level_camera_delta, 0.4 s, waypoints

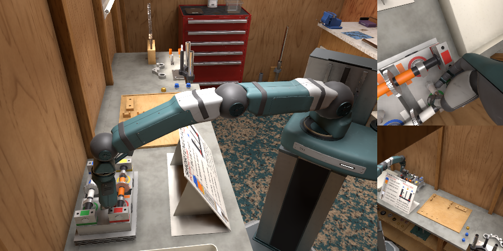R -256 711 596, -42 76 50, 25 62 -74, 9, tips 15 29 124, 16 64 125, 6 44 74. Base. Camera 846, 1 58 81, 100 -2 0

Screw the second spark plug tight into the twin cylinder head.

R501506503512431491497t500500500i500495500m500500500 B500500500
